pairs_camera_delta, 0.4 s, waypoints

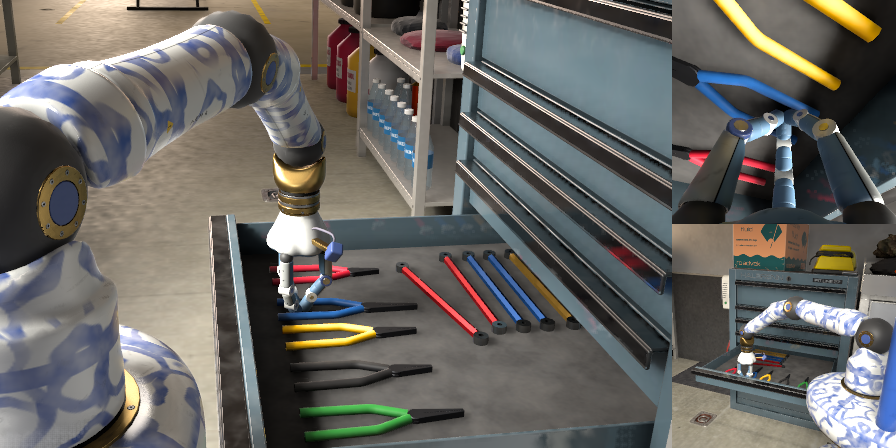R -56 118 1226, -2 93 36, -100 1 -9, 0, tips 0 -8 147, 6 3 148, -6 3 148. Camera 574, 2 -93 -36

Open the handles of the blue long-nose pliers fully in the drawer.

position x=+7 y=-3 z=+7 rotation rx=-0.1 ry=+3.9 rz=+1.5 grip=+12 thumb thumb_x=+0 thumb_y=-6 thumb_z=-1 index index_x=+6 index_y=+4 index_z=-1 middle middle_x=-6 middle_y=+4 middle_z=-1
